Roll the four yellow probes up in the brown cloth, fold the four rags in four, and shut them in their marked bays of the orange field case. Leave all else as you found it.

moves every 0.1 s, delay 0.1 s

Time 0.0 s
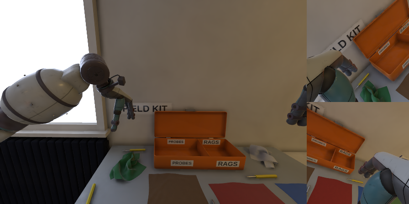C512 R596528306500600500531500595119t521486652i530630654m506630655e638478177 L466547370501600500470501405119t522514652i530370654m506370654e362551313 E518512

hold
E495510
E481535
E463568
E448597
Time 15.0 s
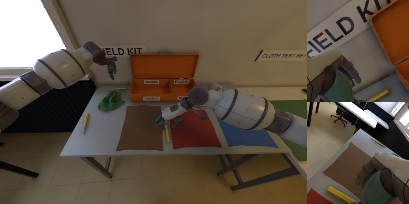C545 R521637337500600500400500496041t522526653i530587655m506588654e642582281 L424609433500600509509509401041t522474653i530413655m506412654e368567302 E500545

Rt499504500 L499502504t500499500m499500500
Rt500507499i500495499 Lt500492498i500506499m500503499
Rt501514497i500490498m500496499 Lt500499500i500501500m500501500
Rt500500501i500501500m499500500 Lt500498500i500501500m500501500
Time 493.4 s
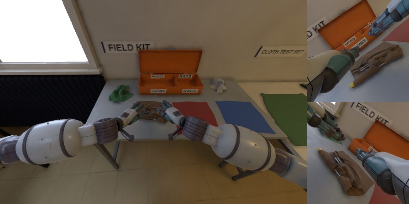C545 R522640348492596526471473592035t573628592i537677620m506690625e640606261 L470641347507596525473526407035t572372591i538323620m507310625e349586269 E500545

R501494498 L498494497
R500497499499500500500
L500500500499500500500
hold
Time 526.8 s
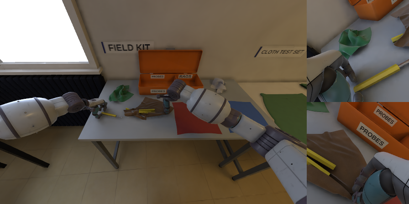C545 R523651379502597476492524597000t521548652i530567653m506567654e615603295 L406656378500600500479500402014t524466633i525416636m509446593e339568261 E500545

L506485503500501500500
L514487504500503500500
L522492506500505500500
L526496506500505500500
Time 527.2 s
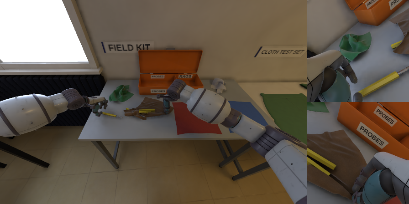C545 R523651379502597476492524597000t521548652i529567653m506567654e616603295 L410651379500600500477500403013t524465633i526417636m509446593e339567262 E500545

L527497507500505500500
L527498506500506500500
L527498506500506500500
L527499506499505500500e510503517
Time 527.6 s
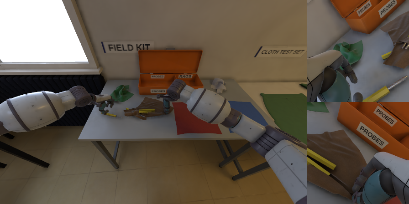C545 R523651379502597476492524597000t521548652i529567653m506567654e615603295 L420650381500600501469500405013t524465633i526417636m509446593e342569267 E500545

L527499507499505500500e510502518
L527498507500505500500
L527499506500505500500
L527498506500505500500
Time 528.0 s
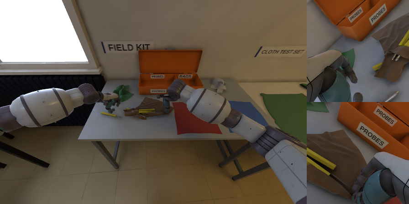C545 R523651378502597476492524597000t521548652i529567653m506567654e615603295 L432649384500600500462500407013t524465633i526417636m509446593e346571274 E500545

L527498507500505500500
R501502500 L527499507500506500500
L526501506500505500500
R500503500 L521505504500503500500
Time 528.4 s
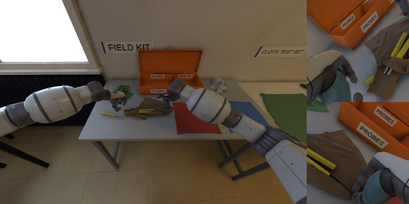C545 R523651378502597476492524597000t521548652i530567653m506567654e615603295 L443648386500600500455500411013t524465633i526417636m509446593e351573281 E500545

L516508502500502500500
L510510501e505503505
L506508501
hold
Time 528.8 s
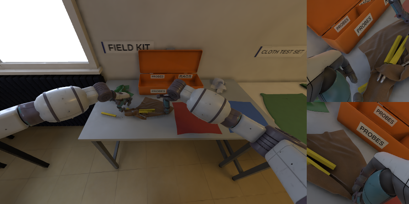C545 R523651379502597476492524597000t521548652i529567653m506567654e615603295 L449651387500600500453499412013t524465633i526417636m509446593e355576285 E500545

L501502500
hold
hold
hold
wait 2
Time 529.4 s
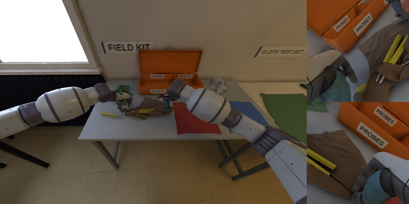C545 R523651379502597476492524597000t521548652i529567653m506567654e615603295 L449652387500600500453500412013t524465633i526417636m509446593e356576285 E500545

hold
hold
hold
hold
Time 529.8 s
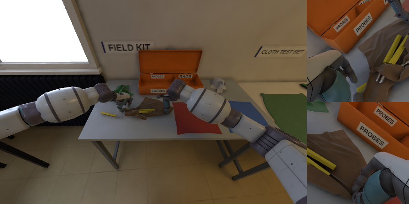C545 R523651379502597476492524597000t521548652i529567653m506567654e615603295 L449652387500600500453500412013t524465633i526417636m509446593e356576285 E500545

L499500501
L498500501
L497501502500501499500
L496502502
L495502503
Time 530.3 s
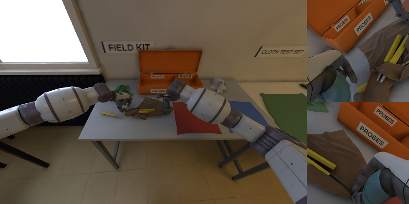C545 R523651379502597476492524597000t521548652i529567653m506567654e615603295 L448652387500600500453500412013t524465633i526417636m509446593e355576285 E500545

L495501503500501500500
L495501503t500501500
L495502503
L495502503500501500500
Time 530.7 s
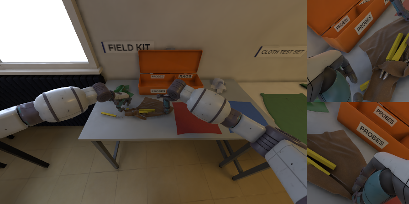C545 R523651379502597476492524597000t521548652i529567653m506567654e615603295 L446653388500600500452500413014t524466633i526417636m509446593e355576285 E500545

L495502503
L495501503
L495502503500501500500
L497504503
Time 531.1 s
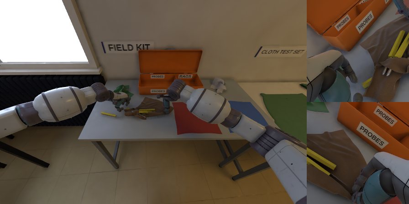C545 R523651379502597476492524597000t521548652i529567653m506567654e615603295 L444653390500600500451500413014t524466633i526417636m509446593e354575284 E500545

L498506502
L500507500
L501505499
L503505498
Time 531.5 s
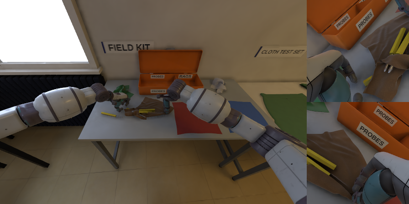C545 R523651379502597476492524597000t521548652i529567653m506567654e615603295 L443655390500600500450500413014t524466633i526417636m509446593e355576284 E500545

L504503498
L505502498
L505501498
L505501497
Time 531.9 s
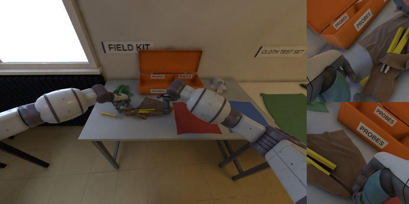C545 R523651379502597476492524597000t521548652i529567653m506567654e615603295 L445656389500600500450500413014t524466633i526417636m509446593e355577284 E500545

L505501497
L505500497
L505500497
L505500497
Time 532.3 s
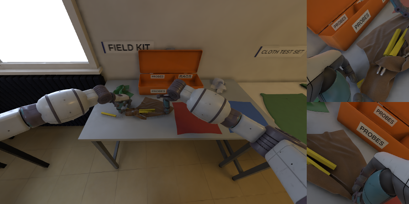C545 R523651379502597476492524597000t521548652i529567653m506567654e615603295 L447656388500600500450500413014t524466633i526417636m509446593e356578285 E500545

L505501498
L505501498
L504500499
L502500499
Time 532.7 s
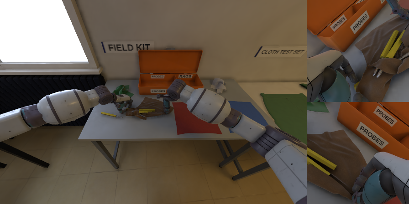C545 R523651379502597476492524597000t521548652i529567653m506567654e615603295 L449656387500600500450500413014t524466633i526417636m509446593e356578285 E500545

hold
hold
hold
hold
L501502500
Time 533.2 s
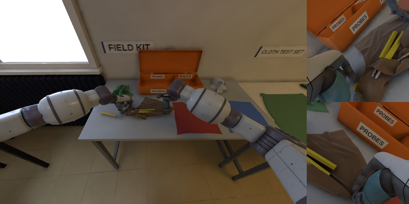C545 R523651379502597476492524597000t521548652i529567653m506567654e615603295 L449656386500600500450500413014t524466633i526417636m509446593e356578285 E500545

L501503500t500499500
hold
L500500500
hold
